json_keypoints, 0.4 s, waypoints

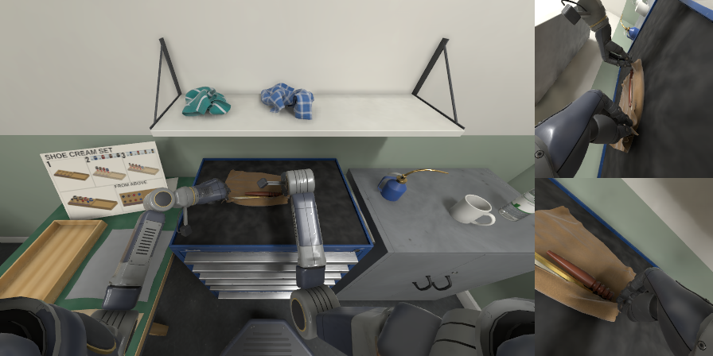R 563 -69 999, 5 0 -100, 100 0 5, 0, tips 13 46 123, 21 54 126, 4 52 125, -12 47 122, -28 49 109. L 542 167 1000, 53 -13 -84, -26 92 -31, 0, tips 13 -41 125, 22 -51 126, 4 -48 126, -13 -47 122, -28 -49 109. Base. Head 0 46. Camera 114 2 1549, 70 0 -72, 0 -100 0
{"right": {"points": [556.5, -69.1, 1119.1, 552.7, -69.2, 998.8, 572.7, -69.2, 999.8], "thumb": [13.3, 45.9, 123.3], "index": [20.9, 54.4, 126.2], "middle": [4.2, 52.1, 124.9], "ring": [-12.4, 47.4, 121.7], "little": [-27.9, 49.1, 109.0]}, "left": {"points": [478.5, 183.1, 1101.2, 539.2, 176.5, 997.4, 544.4, 158.2, 1003.5], "thumb": [13.2, -41.2, 125.1], "index": [22.1, -51.3, 125.9], "middle": [3.9, -47.9, 126.2], "ring": [-12.7, -46.8, 121.5], "little": [-27.8, -48.8, 109.2]}, "base": [0.0, 0.0, 0.000], "head": [0.002, 0.798]}

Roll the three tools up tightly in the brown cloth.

{"right": {"points": [556.0, -69.6, 1124.8, 552.5, -69.8, 1004.5, 572.7, -69.7, 1005.6], "thumb": [16.3, 58.3, 118.2], "index": [19.9, 43.4, 122.2], "middle": [4.6, 48.7, 123.4], "ring": [-12.5, 47.8, 121.7], "little": [-27.8, 49.1, 109.0]}, "left": {"points": [489.6, 191.2, 1114.4, 541.7, 180.2, 1006.4, 546.8, 161.8, 1012.6], "thumb": [15.9, -51.8, 121.8], "index": [20.4, -44.0, 123.7], "middle": [3.8, -44.2, 123.9], "ring": [-12.6, -46.6, 121.5], "little": [-27.7, -49.6, 109.2]}, "base": [0.2, 0.0, 0.000]}
